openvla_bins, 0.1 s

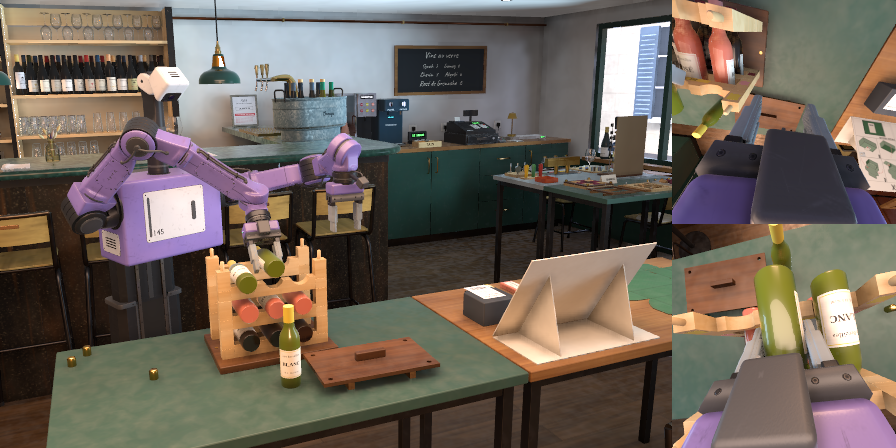R -179 112 1640, 24 89 -39, -93 10 -35, 53. L 26 5 1715, 2 98 22, 93 -10 35, 61. Base. Camera 1507, -2 -98 -22

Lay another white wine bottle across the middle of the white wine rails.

128 132 128 128 127 128 118 128 128 128 128 128 128 164 128 128 128
